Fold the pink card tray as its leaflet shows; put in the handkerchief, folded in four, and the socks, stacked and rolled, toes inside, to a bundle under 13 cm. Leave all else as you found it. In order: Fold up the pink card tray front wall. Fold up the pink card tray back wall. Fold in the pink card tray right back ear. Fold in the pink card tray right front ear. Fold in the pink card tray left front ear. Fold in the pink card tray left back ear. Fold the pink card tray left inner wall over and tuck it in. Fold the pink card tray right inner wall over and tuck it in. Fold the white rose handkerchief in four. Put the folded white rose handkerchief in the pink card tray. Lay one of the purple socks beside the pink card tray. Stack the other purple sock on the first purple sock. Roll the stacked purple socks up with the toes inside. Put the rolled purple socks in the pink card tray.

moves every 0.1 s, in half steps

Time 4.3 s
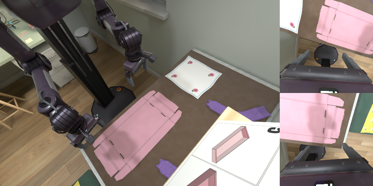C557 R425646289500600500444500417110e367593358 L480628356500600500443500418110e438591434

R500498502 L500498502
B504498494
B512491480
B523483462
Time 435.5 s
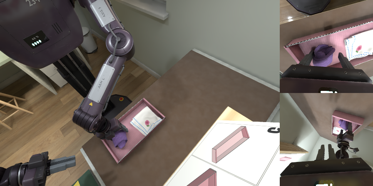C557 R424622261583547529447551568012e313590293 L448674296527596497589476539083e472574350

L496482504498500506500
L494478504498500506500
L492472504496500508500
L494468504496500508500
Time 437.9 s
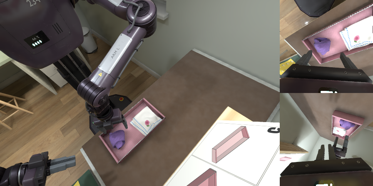C557 R424622261583547529447551568012e313590293 L449653297503598483599500517101e492559360

L508504498494530502500
L508504498496528502505
L508506500496528502500
L506508500494528502505
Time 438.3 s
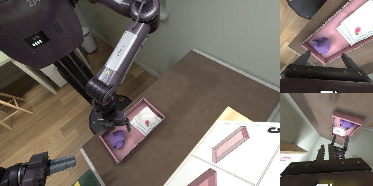C557 R424622261583547529447551568012e313590293 L451655296498598479600501494110e495557363

L506508500494528502500
L504510500494528502500
L504510500494528502500
L504510500496528502500
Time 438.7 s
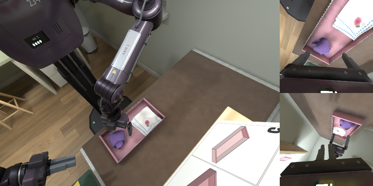C557 R424622261583547529447551568012e313590293 L451657296492597477597502475110e497557366

L504510502496528502500
L502510502494528502500
L502510502494528502500
L502510502494528502500
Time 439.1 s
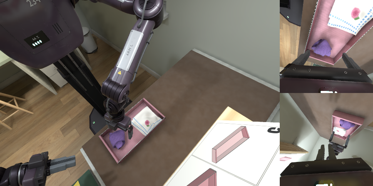C557 R424622261583547529447551568012e312590293 L452660296485596476587502451110e498557367

L500508502494528502500
L500508502496528502500
L500508502496528502500
L498508502494528502500
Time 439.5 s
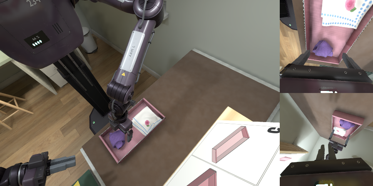C557 R424622261583547529447551568012e312590293 L452662296478595476574501433110e498556367

L498504504496524502500
L500502502496518502500
L500506502498510502500
L500512504
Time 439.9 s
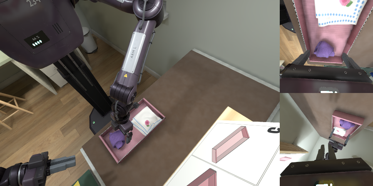C557 R424622261583547529447551568012e312590293 L452663296474594477566500425110e498556367

L498516502
L496518500
L496520500
L496520500
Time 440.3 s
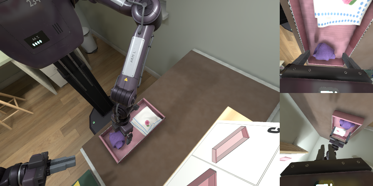C557 R424622261583547529447551568012e312590293 L451668295474594477566500425110e497559366

L496520500
L494520498
L494518498
L492518498
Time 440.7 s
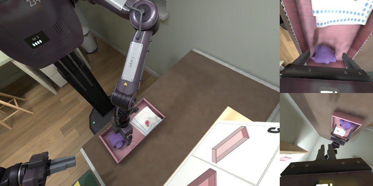C557 R424622261583547529447551568012e312590293 L450673294474594477566500425110e495562364

L490516496
L488514494
L486512492
L484510491
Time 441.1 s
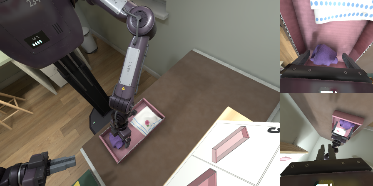C557 R424622261583547529447551568012e312590293 L448676292474594477566500425110e491565362

L484506491
L484504489
L482502489
L482500489
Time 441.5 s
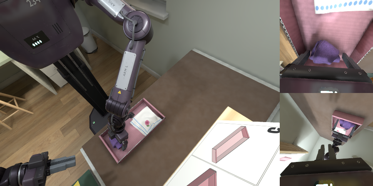C557 R424622261583547529447551568012e312590293 L443678289474594477566500425110e488566359

L486498492
L490498494
hold
L498498502
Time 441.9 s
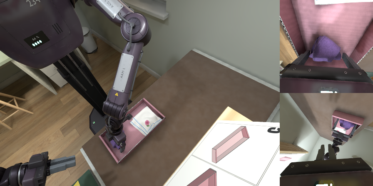C557 R424622261583547529447551568012e313590293 L441678288474594477566500425110e486567358

hold
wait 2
L500500502500500500495
L500500504
hold
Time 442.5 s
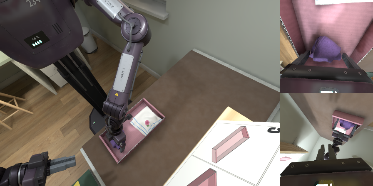C557 R424622261583547529447551568012e313590293 L441678288474594477566500425110e486567357

L500498504
hold
hold
L500498502500500500495
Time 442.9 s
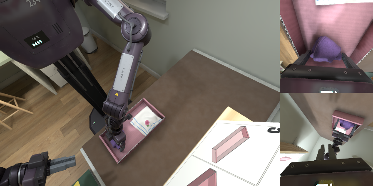C557 R424622261583547529447551568012e313590293 L441678288474594477566500425105e486567358

hold
L498498504
L500498504498500500495
L500498504
